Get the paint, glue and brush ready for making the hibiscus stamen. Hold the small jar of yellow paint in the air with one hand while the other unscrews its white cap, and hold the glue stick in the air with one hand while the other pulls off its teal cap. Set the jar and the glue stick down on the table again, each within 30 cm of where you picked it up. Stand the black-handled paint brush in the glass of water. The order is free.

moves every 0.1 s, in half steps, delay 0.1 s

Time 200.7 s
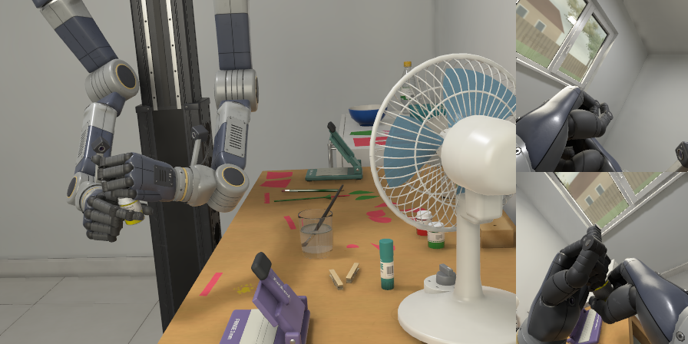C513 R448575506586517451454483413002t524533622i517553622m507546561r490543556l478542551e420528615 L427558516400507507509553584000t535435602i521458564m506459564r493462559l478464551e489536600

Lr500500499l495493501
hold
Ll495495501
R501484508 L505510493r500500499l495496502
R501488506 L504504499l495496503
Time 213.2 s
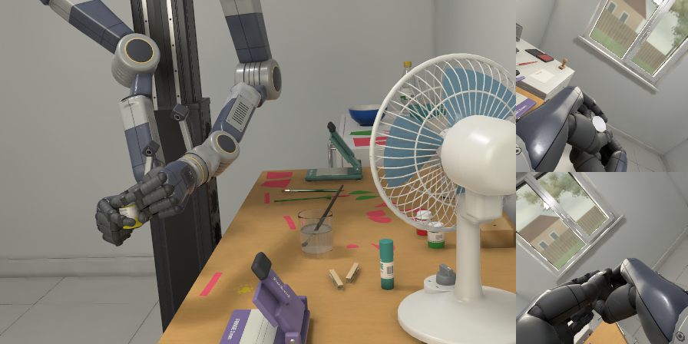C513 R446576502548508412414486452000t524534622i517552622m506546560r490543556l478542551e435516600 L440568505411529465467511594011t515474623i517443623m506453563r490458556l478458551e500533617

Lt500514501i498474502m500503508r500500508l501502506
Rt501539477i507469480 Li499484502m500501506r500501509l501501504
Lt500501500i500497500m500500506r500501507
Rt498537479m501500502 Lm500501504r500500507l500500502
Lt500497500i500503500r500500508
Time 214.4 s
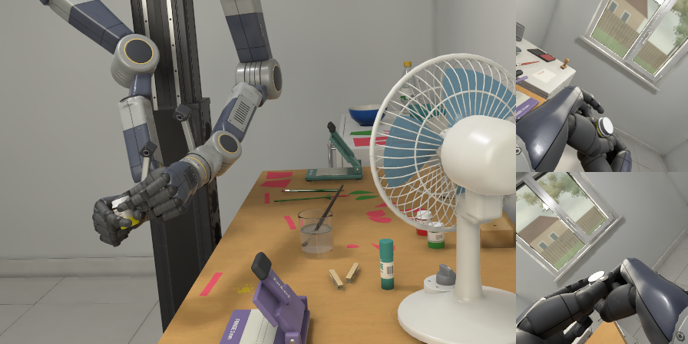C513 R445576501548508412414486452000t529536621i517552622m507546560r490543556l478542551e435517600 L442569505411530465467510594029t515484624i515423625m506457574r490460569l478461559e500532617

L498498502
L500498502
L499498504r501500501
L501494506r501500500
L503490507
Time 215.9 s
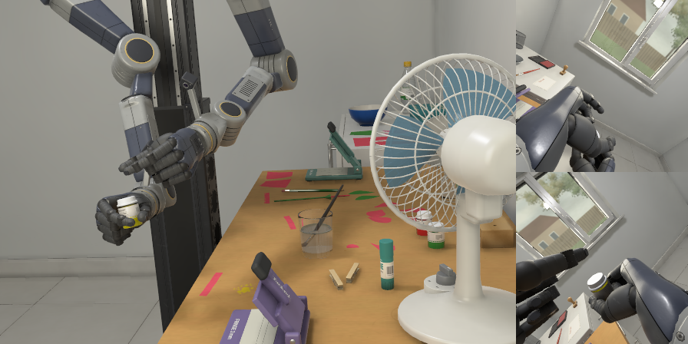C513 R446576502548508413414486451000t524534622i517553623m507546560r490543555l478542551e435516600 L445555510411529465467510594029t515484624i515423625m506457574r491460566l479461560e509529623

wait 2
Lt500501501i500498501m500500501
Lt500507501i502490501m499499513
Lt500517501i505484501m498484536
Lt500524499i506477499m499453547
Lt500521498i506484499m501441536
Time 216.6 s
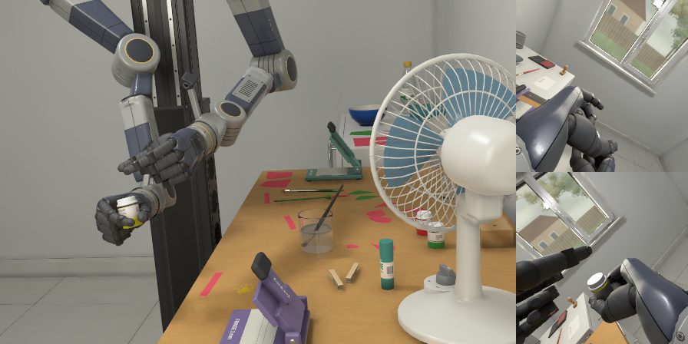C513 R446576502548508413414486451000t524534622i517553623m507546560r490543555l478542551e435516600 L445555510411529465467510594050t515495626i518410627m505451600r491460566l479461560e509529623

Li504488497m502457514
Lm501477501
Li501497499
Lm500495500
hold
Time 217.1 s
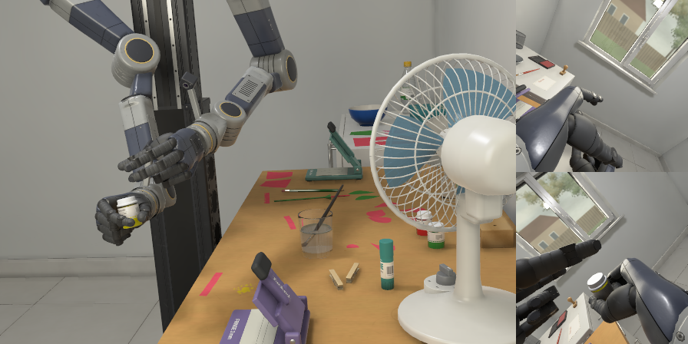C513 R446576502548508413414486451000t524534622i517553623m507546560r490543555l478542551e435516600 L445555509411529465467510594096t515512623i523397625m506395625r491460566l479461560e509529623

Le483502505
Le472504509
Le472504508
Le474502508
Le472502508
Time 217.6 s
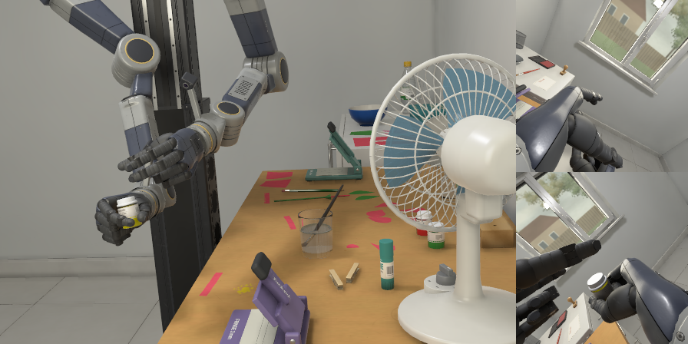C513 R446576502548508413414486451000t524534622i517553623m507546560r490543555l478542551e435516600 L445555509411529465467510594096t515512623i524394624m506394625r491460566l479461560e504530625

Le470502507
Le469502505
Le469500505
Le469500505
Le467500503
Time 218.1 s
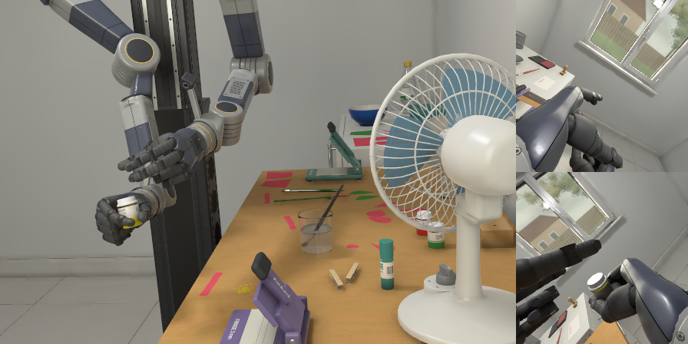C513 R446576502548508413414486451000t524534622i517553623m507546560r490543555l478542551e435516600 L445555509411529465467510594096t515512623i524394624m506394625r491460566l479461560e496530627

Le467500503
Le467500503
Le465498502
Le464498500
Le464498498
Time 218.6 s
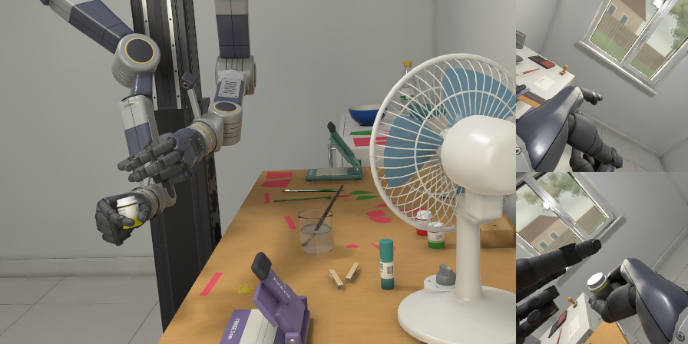C513 R446576502548508413414486451000t524534622i517553623m507546560r490543555l478542551e435516600 L445555509411529465467510594096t515512623i524394624m506394625r491460566l479461560e487530628

Le464496498
Le462496496
Le458494495
Lt500493501i500503501m500503500e461494493
R500498502500498500500 L498498500497506495500t500484501i500512501m500512500
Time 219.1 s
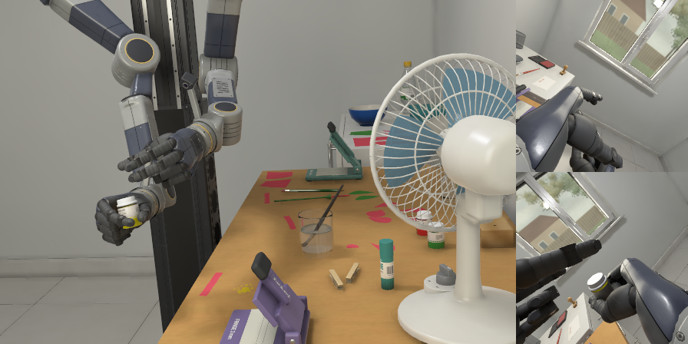C513 R446576502548508413414486451000t524534622i517553623m507546560r490543555l478542551e435516600 L445555509411529465467510594096t515512623i524394624m506394625r491460566l479461560e476528627

R500500502 L500498498494514489500t500485501i500512501
R500500502502496502500 L501498496491520482500t500488500i500510500m500512500
R500500500502496502500 L503498494489524480500t500488500i500509499m500512500
R500500500500494502500 L501496494488526478500t500486500i500511500m500512500
R500502500502494502500 L501496494488526478500t500492500i500511500m500512500
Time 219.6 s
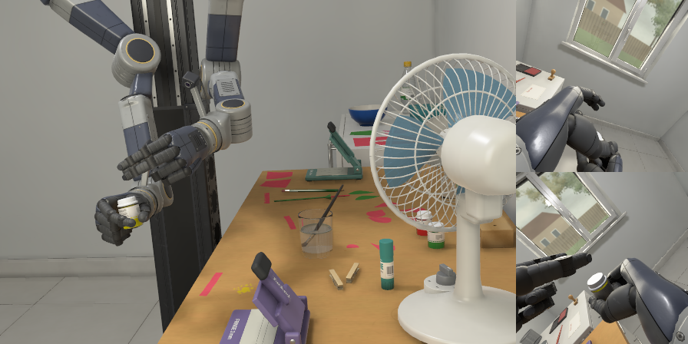C513 R446576502551509414415486449000t524534622i517553623m507546560r490543555l478542551e435516601 L445555508411539477485521597063t515490624i523412625m506412625r491460566l479461560e478531622

R500500500502494502500 L501496494488526478500t500496500i500511500m500511500
R502500500502494502500 L499496494488526478500t500498500i500505500m500505500
R500502500502494502500 L499496494488526478500i500504500m500504500
R500500500502492502500 L499496496488526478500t500498500i500502500
R500500500501492504500 L499496496490526478500t501486498i500508499m500508498r499500498l500499498
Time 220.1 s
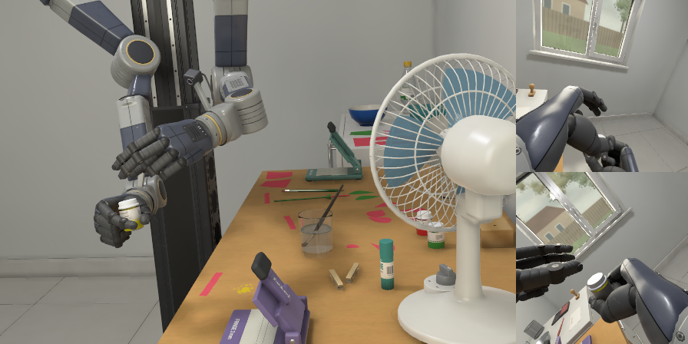C513 R447577501556512418419485443000t524534622i517553623m507546560r490543555l478542551e435517602 L446555507417556493514533593044t515483625i523423626m506424625r491460566l479461560e485534612

R500502500501492504500 L499496496490526478500t500496499i500503499m500502499r499500500l500499500
R500502498502492502500 L499496494488526478500t500502500i500499500m500499500
R500500498502492502500 L499496494488526478500t499507501r500500501l500500501
R500500500501492504500 L499496496488528478500
R500500500501492504500 L496496497488526478500
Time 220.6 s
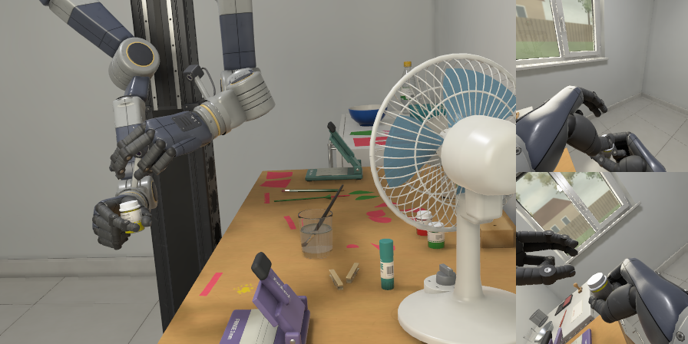C513 R448578500561515422424483437000t524534622i517553623m507546560r490543555l478542551e434518603 L446555505431572505544536582041t515481624i523425625m506425625r490460566l479461560e491536601

R502502500502492502500 L497496495488526478500
R500502500502492502500 L497496495488526478500
R500500498501492504500 L497496495488526478500
R500500498501490504500 L496496497488526478500
R502502500502492502500e488510508 L496496497488526478500
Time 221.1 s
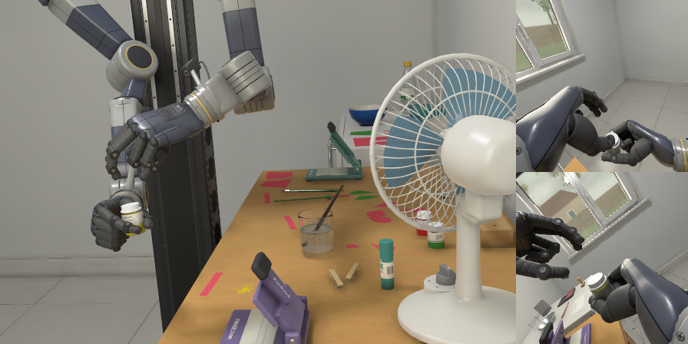C513 R448579500567518428430481431000t524534622i517553623m507546560r490543555l478542551e432520605 L447555504450586511570533564042t515482624i523425625m506425625r490460566l479461560e496535589

R500502500502492502500 L496498497488526478500
R500500500501492504500 L496498497488526478500e521488459
R500500500501492504500 L498496498488526478500
R500500500502494502500 L498496498488526478500
R498500498502494502500 L496498499488526478500
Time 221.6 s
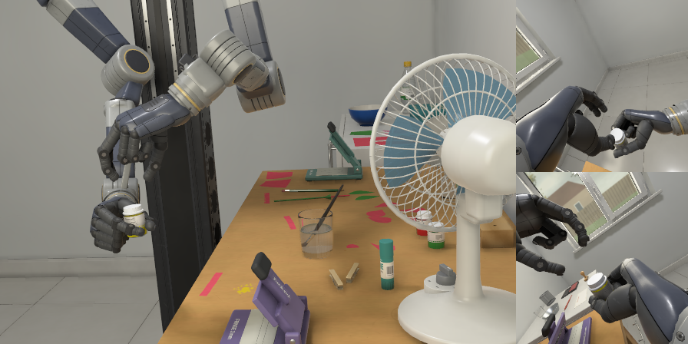C513 R449580499571522434436481425000t524534622i517553623m507546560r490543555l478542551e429522606 L447555503472595510589522540042t515482624i523425625m506425625r490460566l479461560e501533579

R500500500502494502500 L496498497488526478500
R500500500502494502500 L496498497490526478500
R502500500502494502500 L496498499490526478500
R500500500502494502500 L496500499489528480500
R500500500500494502500 L498506502490532486500
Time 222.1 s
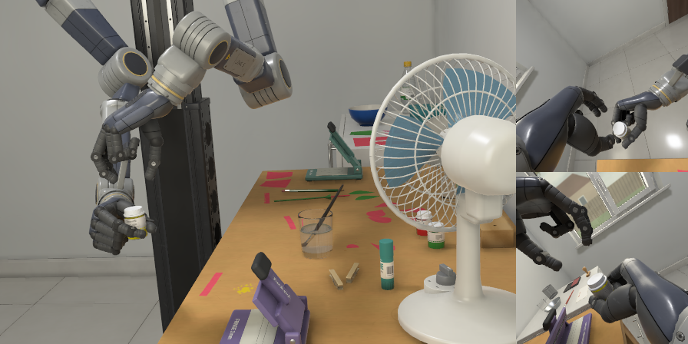C513 R450580499575525438441481421000t524534622i517553623m507546560r490543555l478542551e428523606 L448555501494600503599506515042t515482624i523425625m506425625r490460566l479461560e503529569

R498500500500496502500 L498510502493534491500
R500500502502496502500 L498512502497534495500
R502500502502496502500 L498514502500536498500
R502500500500496502500 L500516502500536500500e510478465
R500500500500496500500 L498514502500534502500e510478467
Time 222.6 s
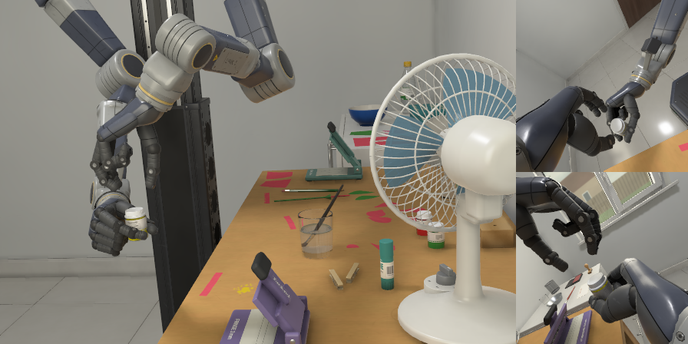C513 R450581498577527441445480419000t524534622i517553623m507546560r490543555l478542551e426524607 L448559501500600500598500482042t515482624i523425625m506425625r490460566l479461560e504525561

R500500502500496500500 L500514502500530500500
R498498502 L497512504500526500500
R498498502502498502500 L498508502500520500500
R500498502502496502500 L500506502500516500500
R500498502 L500502502500510500500
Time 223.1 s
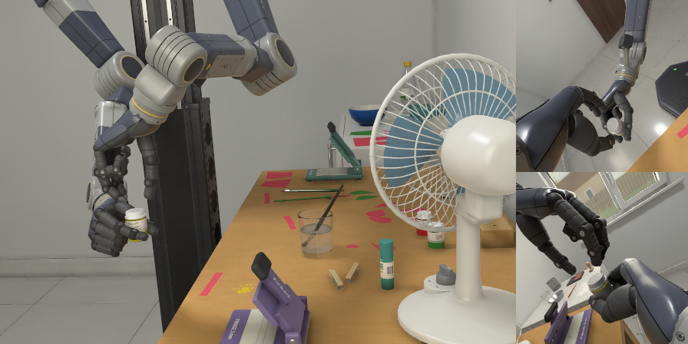C513 R450581498578528444448480417000t524534622i517553623m507546560r490543555l478542551e425525606 L448563501500600500591500458042t515482624i523425625m506425625r490460566l479461560e504520554

hold
hold
L499508506
L499518508
L499524506
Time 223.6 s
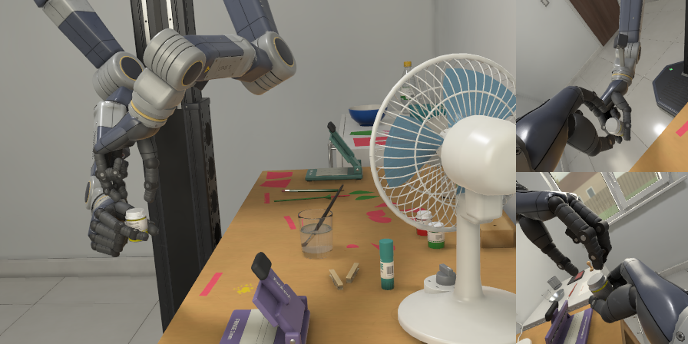C513 R451581498578528445448480417000t524534622i517553623m507546560r490543555l478542551e425525607 L448564501500600500589500455042t515482624i523425625m506425625r490460566l479461560e504520553

L500524502
L498522502
L498516502
L497508504
L499504504
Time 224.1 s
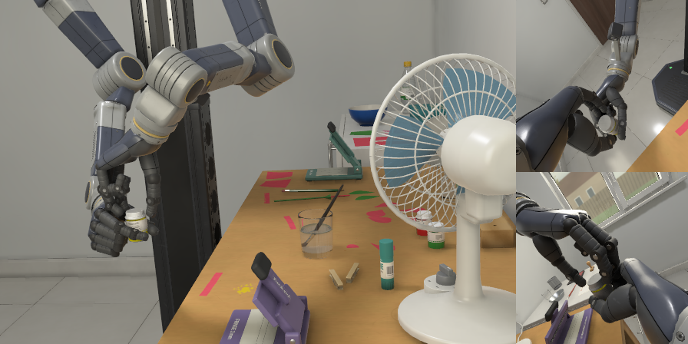C513 R450581498578528445448480417000t524534622i517553623m507546560r490543555l478542551e425525606 L448570501500600500590500455042t515482624i523425625m506425625r490460566l479461560e503521554

hold
L500500502
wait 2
Lt500494500i500504500m500504500
Li500505500m500510500
Lt500494500i500505500m500505500
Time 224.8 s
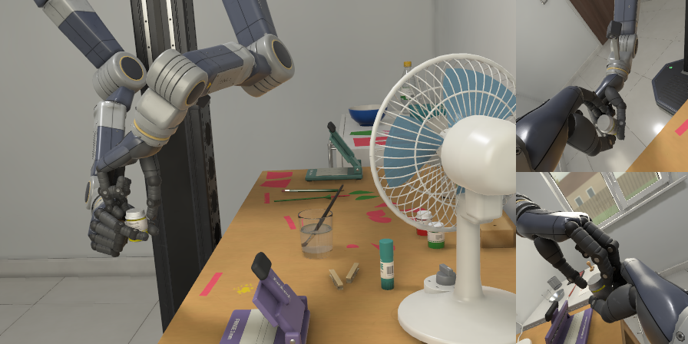C513 R451581498578528445448480417000t524534622i517553623m507546560r490543555l478542551e425525606 L448571501500600500589500455040t515481625i523426625m506426625r490460566l479461560e503521554

Lt500495500i500505500m500505500
Lt500496500i500505500m500499500
Lt500496499i500502499m500503499
L498500502498492500500t500494498i500502499m500504498r500500498l500500499
L499500504498458500500t501493498i500503499m500506498l500500498
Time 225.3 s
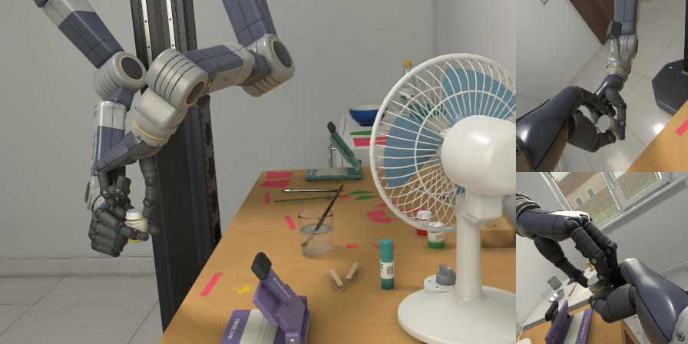C513 R451581498578528445448480417000t524534622i517553623m507546560r490543555l478542551e425525606 L448570501500600500589500455027t515474625i524432625m506431625r490460566l479461560e503521554

L499498504500420500500m500505499r500500497
L499498504500400500500l501500498
L499498504500396500500t502493499i499504500m500505499
Rt496531486i505475487r500500501 L499498504500396500500t502492499m500506499
L498500502500398498500t502490498i499505499r500499499l500500499
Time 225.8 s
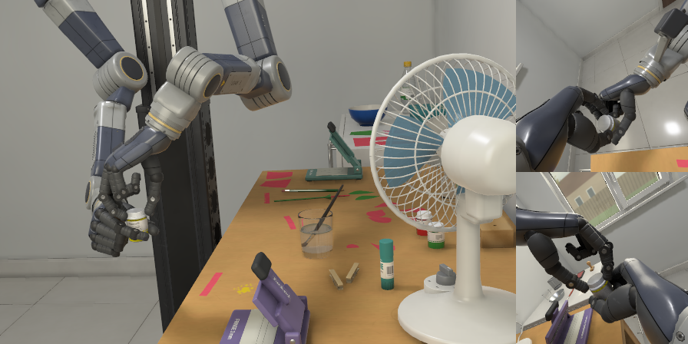C513 R451581498579528445449480417000t524534622i517553623m507546560r490543555l478542551e425525606 L448570502500600500597500524025t515473624i524433625m506433625r490460563l479461557e502531575

L498500502500400498500t502489497m500507498
Rt497537480i506469481 L498500502500402500500t502488497r500499498
Rt498540477i507466478 L499500504500404500500t501487496i499506498l500499499
Rt498538480i507469480 L499500504500406498500t501486496m499508497r500500498l500499498e478502512
Rt498539478i507468479 L500502502500404498500t501485496i499507498r500500498
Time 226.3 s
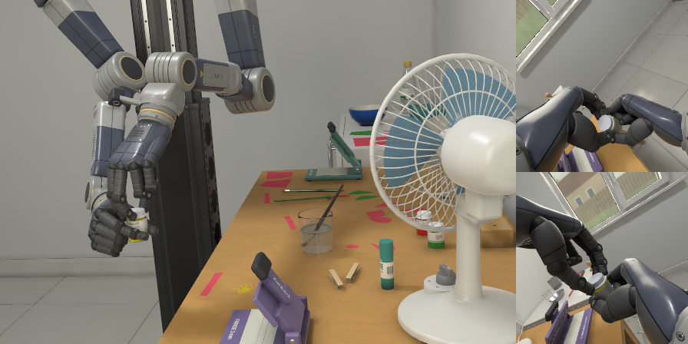C513 R451581498579528445448480417000t524534622i517552622m507546560r490543556l478542551e425525606 L447570502499600500538500592024t515472624i524433625m507433625r490459561l478460556e495536592

Rt497536482i506471483r500500499 L498502502500400498500t502484495r500499498l501500498e473498465
Rt497531486i505477488 L498500502500398498500t502483495i499508498m500509497r500499498
Rt497535482i506473484 L498500502500398498500t502481494l500499498
Rt498539479i507469480 L498500502500398500500
Rt499541477i507467478 L498498502500398500500t502480494i498509498m500510497r500500499
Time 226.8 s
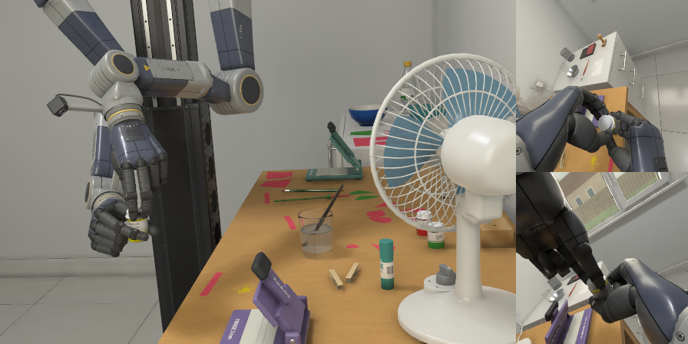C513 R450581498578528445448480417001t523533622i517552622m507546560r490543555l478542551e425525606 L447570502500600500449500586023t515472624i524434625m506434625r490458559l479459553e487534582

R500498502 L498498502500424500500t502479493i498510497m500511496r500500498
Ri507468479 L500498502502464500500t502477492l500500499
Rt498534483i505474485 Lt502481495i499508498m500509497r499499498
Rt498533484i505475486 Lt502486496i499506498m500507497
Rt499537481i506471483 L500500502i499505499m500507498
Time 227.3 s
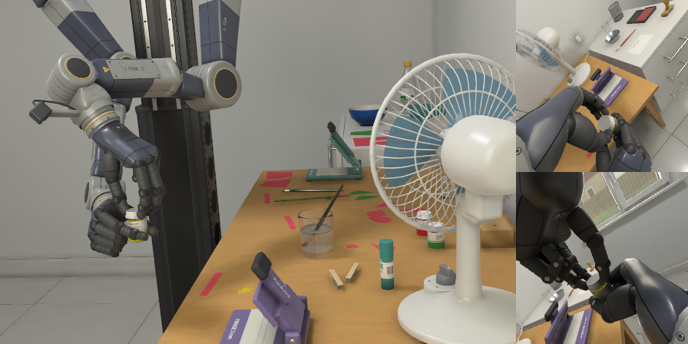C513 R450581498578528445448480417000t523534622i517552622m507546560r490543555l478542550e425525606 L447570501500600500412500547023t515472624i524434625m506434625r490458557l478459552e477530571

Rt499541477i507468479 Lt502488497m499506498
Rt498535483i505474485 Lt501492498i499503499m500504499
Rt497529487i504478489 Lt500498500i500501500m500501500
Lt500501500i500499500m501499500
Ri504478489 Lt500502500i500498500m500498500
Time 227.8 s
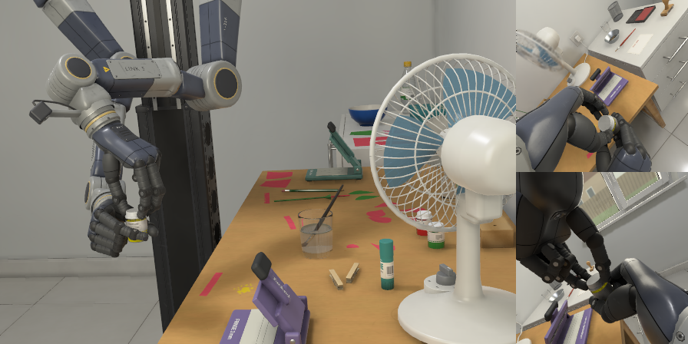C513 R450581498578528445448480417001t523533622i517552622m507546560r490543555l478542550e425525606 L447570501500600500412500548025t515473624i524433625m506433625r489457556l478459551e477530571

Lt500503500i500497500m500496500
Lt500505500i500495500m500495500r500500501
Lt500505500i500494500m500494500r500500503l501501504
Li500496500m500497500r500501504l500501503
L500498502r501504505l501503504
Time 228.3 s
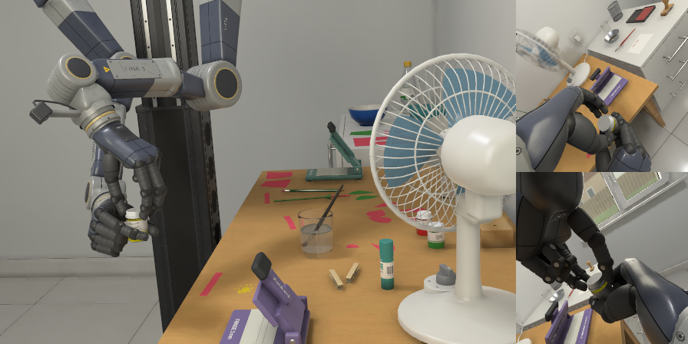C513 R450581498578528445448480417001t523534622i517552623m507546560r490543555l478542550e425525606 L447570501500600500412500548035t515478624i524428625m507428625r489457557l478459552e477530571

Lr500502505l501501504
L500498502500510500500r500501505l501501504
L500498502500548500500
L502498502500584500500r500500502l500500502
L501496504498600500500
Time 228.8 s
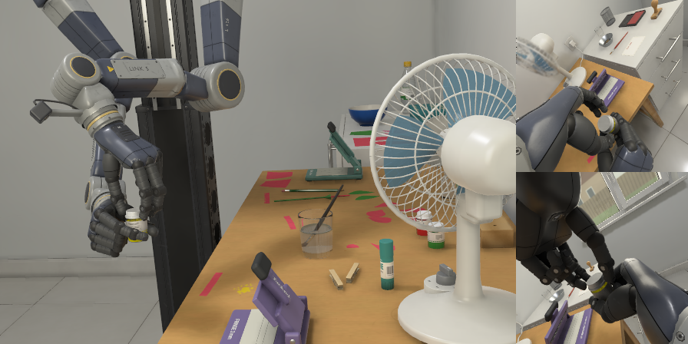C513 R450581498578528445448480417001t523534622i517552623m507546560r490543555l478542550e425525606 L447570501500600500420500561038t515480624i524426625m507426625r490460565l479461558e480531573

L501496504498602500500r500500501
L501496504498598500500
L500496502498596500500
L500496500500592502500
L500496500500590502500
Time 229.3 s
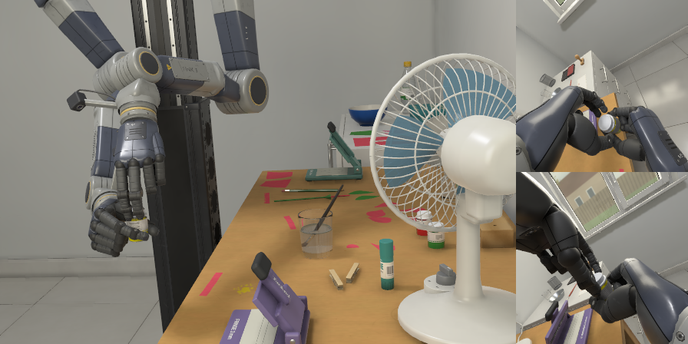C513 R451581498578528445448480417001t523534622i517552623m507546560r490543555l478542550e425525606 L447570502501600500501500600039t515480624i524426625m506426625r490460566l478461559e491536592

Rt498530487 L500498500498590502500
L500498500498592502500
L500498500500596500500
L500500500500600500500
L500502500500602500500
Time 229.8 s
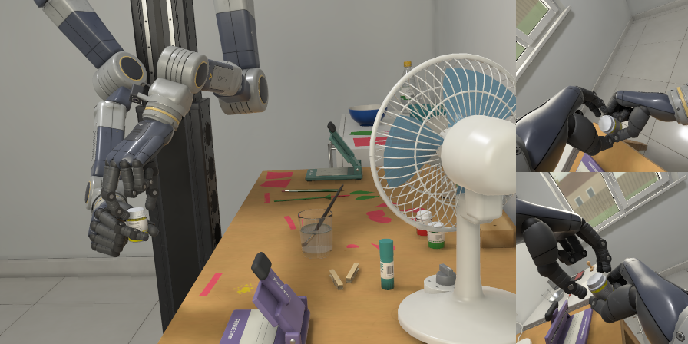C513 R451581498578528445448480417001t523534622i517552623m507546560r490543555l478542550e425525606 L447569502501600500577500564039t515480624i524426625m506426625r490460566l478461559e492535588

L500502500502602500500
L500500500502604500500
L500500502502604500500
L498498502502584500500
L498498502500542500500
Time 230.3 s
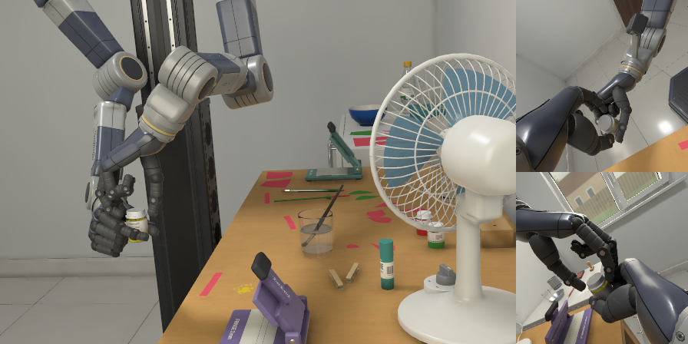C513 R451581498578528445448480417001t523534622i517552623m507546560r490543555l478542550e425525606 L448570501500600500596499473038t515480624i524426625m506427625r490460566l478461559e494527563

L499498504
L501498506500500500500
hold
Lt500495500i500504500m500505500
L498500500
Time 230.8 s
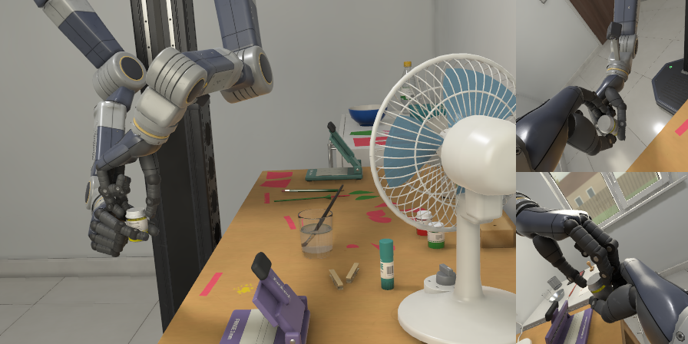C513 R451581498578528445448480417001t523534622i517552623m507546560r490543555l478542550e425525606 L448570502500600500589500455039t515480624i524426625m506427625r490460566l478461559e494524558

Lt500495500i500504500m500505500
Lt500496500i500504500m500505500
Lt500496500i500504500
Li500504500m499500500
Lt500493498i499502499m500503498r500500499l501500499
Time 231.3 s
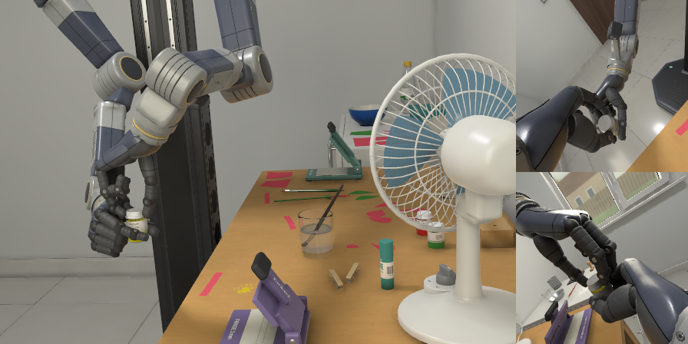C513 R451581498578528445448480417001t523534622i517552623m507546560r490543555l478542550e425525606 L448570501500600500590500456026t515474625i524433625m506433626r490460566l478461559e494524558

Lt500492497i499502499m500504498r500500498
L500500502500482500500t501489497i499504499m500507498r500500497l501499498
L499500504500442500500t501489498i499506499r500500497l500500498
L499498504500410500500t501488498m500507498l500500498
Rt499532485i505476487 L499498504500400500500t502487497m500507498r500499498l500500498
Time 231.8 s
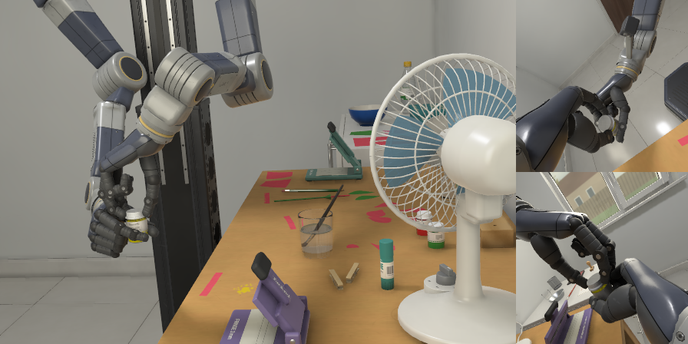C513 R451581498579528445448480417001t523534622i517552623m507546560r490543555l478542550e425525606 L448570501500600500599500483024t514473624i523433625m506433625r490460563l479461557e494527563

Rt499530487i504478489 L499498504498400500500t502486497i499506499m500508498r500499498l500499498
Rt499532485i505476487 L499500504498400500500t503485496
Rt500536482i506472484 L498500502500402500500t503484495i499507498m499509497
Rt500539478i507469480 L498500502500404500500t503483495i499508498m499510497r500500499
Rt500540477i507468479 L497500504500408498500t502482494i499509497r500499498l500500499
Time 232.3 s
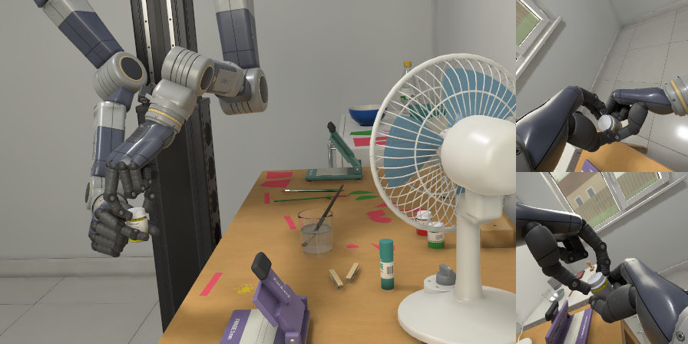C513 R451581498579528445448480417000t524534622i517552623m507546560r490543555l478542550e425525606 L448570501500600500572500569023t515472624i523433625m506434625r490459561l478460555e492535587

Rt500538480i507470482 L497500504500412498500t502481494i499510497m500510496l500499498
Rt499540477i507469480 L497500504500412500500t502480494m500511496r500499498
L499502504500410500500t502479493i499511497r500499498l501499498
L498502502500408500500r500499498
L498502502502404498500i498510497r500499498l500499498
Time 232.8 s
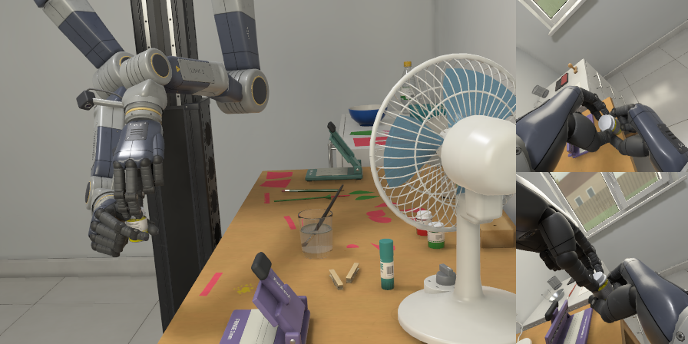C513 R451581498578528445448480417000t525534622i517552622m507546560r490543555l478542550e425525606 L447570502500600499496501600023t515472624i524434625m506434625r490458558l478459553e491536593

L498500502502402498500t502480493
L500500502502400500500t502481494
L500500502502398500500
L500500502502398500500t502479493
L500500502502400500500
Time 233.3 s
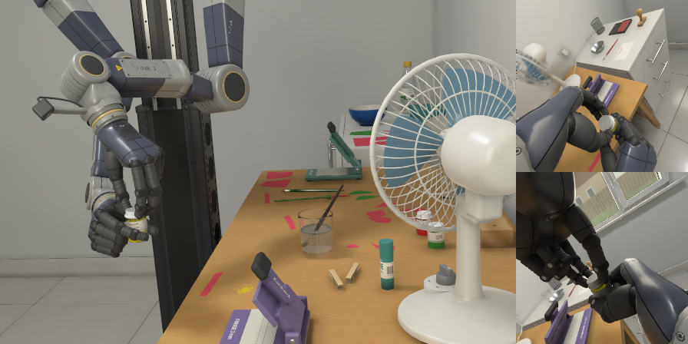C513 R451581498578528445448480417000t525534622i517552622m507546560r490543555l478542550e425525606 L447570501500600499418500557023t515472624i524434625m506434625r490457556l478458551e481532575

L500498502502428498500
L500494502502468498500
Rt499539478 L500490502e500492486
Rt497533484i505475486 L501484504
Rt496528488i504479490 L502478502
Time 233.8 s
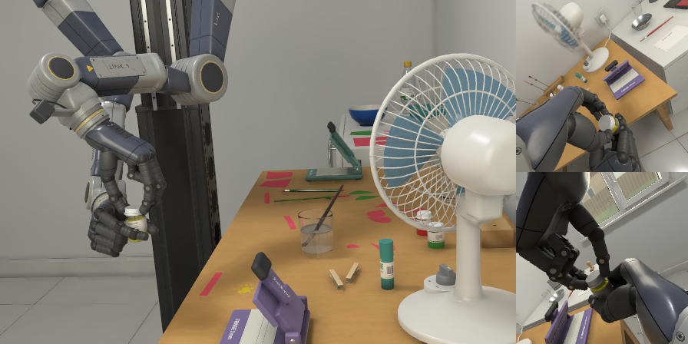C513 R450581498578528445448480417000t526535622i517552622m507546560r490543555l478542550e425525606 L447568501501600500402501518023t515472624i524434625m506434625r490457556l478458551e471526565

L500474502
Ri504478489 L498470502
L498468502e483498507
L500478502e478500512
Le488500508
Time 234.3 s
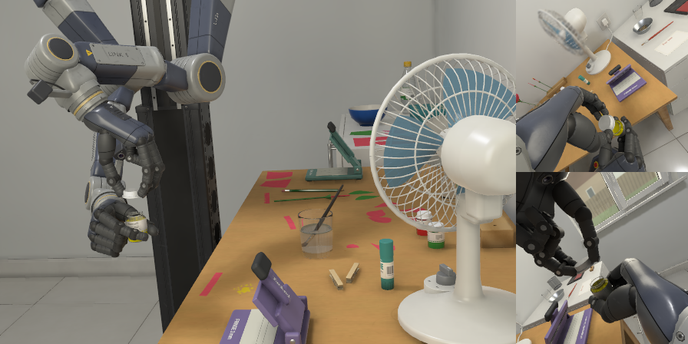C513 R450581498578528445448480417000t524534622i517553623m507546560r490543555l478542550e425525606 L447561501500600500402500518023t515472624i524434625m506434625r490457556l478458551e470525565

L500498502
hold
hold
hold
L522504512500506500500
L549512522500510500500
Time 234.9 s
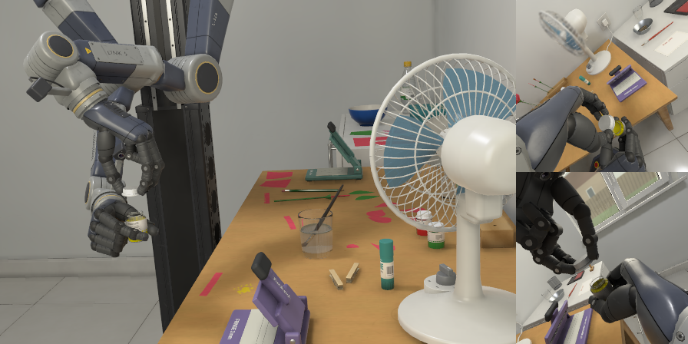C513 R450581498578528445448480417000t524534622i517553623m507546560r490543555l478542550e425525606 L447561501500600500402500519023t515472624i524434625m506434625r490457556l478458551e468525566

L570518530500514502500
L583520534500518500500
L589522537498518500500
L589524537498518500500
L587526535500518498500
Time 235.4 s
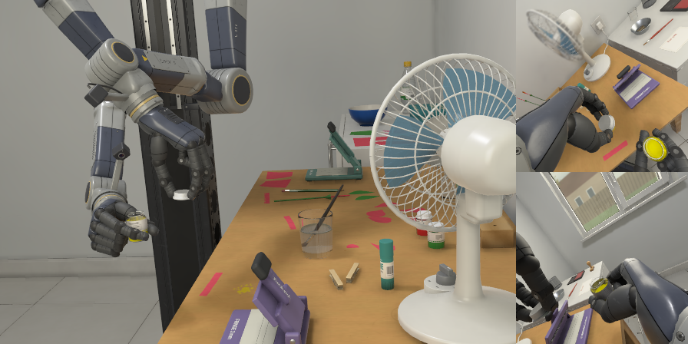C513 R451581498578528445448480417000t524534622i517553623m507546560r490543555l478542550e425525606 L471567510500600500406500535023t515472624i524434625m506434625r490457556l478458551e485535585

L585532535500518498500
L578546533500516500500
L570560530500512500500
L560572526498510498500
L555580523498508498500
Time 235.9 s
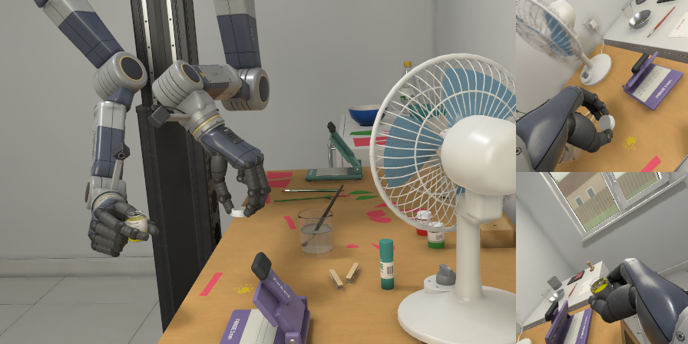C513 R451581498578528445448480417000t524534622i517553623m507546560r490543555l478542550e425525606 L490579518500600500412500547023t515472624i524434625m506434625r490457556l478458551e492536603

L551582523498508500500
L547580522498508500500
L539578519500506500500
L532574514500504500500
L521566510
